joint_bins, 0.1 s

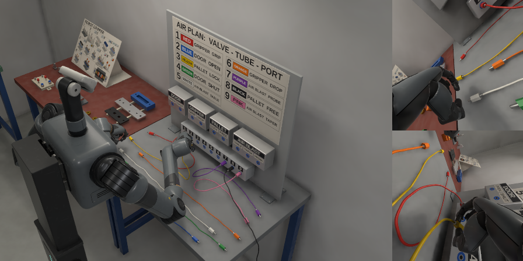R joints 32 15 -55 86 13 -34 -23, 612 109 83, 65 3 -76, 13 98 16, 0, tips 15 33 106, 25 56 109, 6 45 63, -14 43 56. L joints -35 30 -8 130 -11 -63 39, 366 386 49, -2 19 -98, -94 -34 -5, 9, tips 17 -29 108, 25 -64 109, 6 -44 75, -13 -40 67. Torso joints 762. Base. Camera -334 -1164 1485, 47 61 -63, 79 -61 0

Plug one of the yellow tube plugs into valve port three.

129 128 128 126 129 129 128 1 128 128 128 128 128 128 128 128 128 128 128 128 128 128 128 128 128 128 128 23 128 128 128 128 128 128 128 128 128 128 128 128 128 128 128 128
